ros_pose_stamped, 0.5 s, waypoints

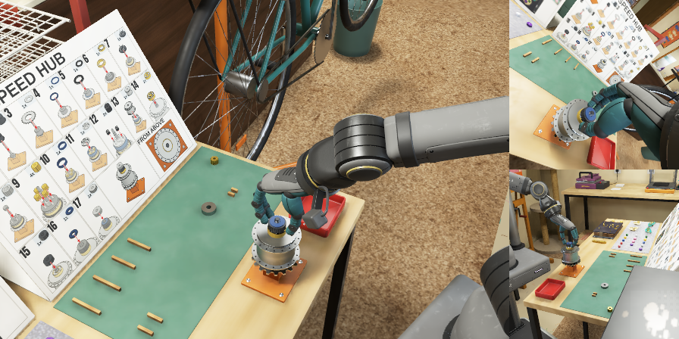R 373 138 124, -2 -1 -100, 99 13 -2, 29, tips 13 19 105, 20 60 105, 5 60 105. Camera 14 538 722, 53 -51 -68, -69 -72 1
pose: {position: {x: 0.3728, y: 0.1377, z: 0.1237}, orientation: {x: -0.661, y: -0.751, z: 0.008, w: 0.004}}
gripper: {position: 0.0290}
thumb: {thumb_x: 0.0130, thumb_y: 0.0186, thumb_z: 0.1046}
index: {index_x: 0.0196, index_y: 0.0600, index_z: 0.1052}
middle: {middle_x: 0.0051, middle_y: 0.0604, middle_z: 0.1054}

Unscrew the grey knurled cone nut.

pose: {position: {x: 0.3747, y: 0.1383, z: 0.1243}, orientation: {x: -0.985, y: -0.175, z: 0.000, w: 0.001}}
gripper: {position: 0.0288}
thumb: {thumb_x: 0.0131, thumb_y: 0.0184, thumb_z: 0.1046}
index: {index_x: 0.0196, index_y: 0.0603, index_z: 0.1052}
middle: {middle_x: 0.0051, middle_y: 0.0609, middle_z: 0.1055}
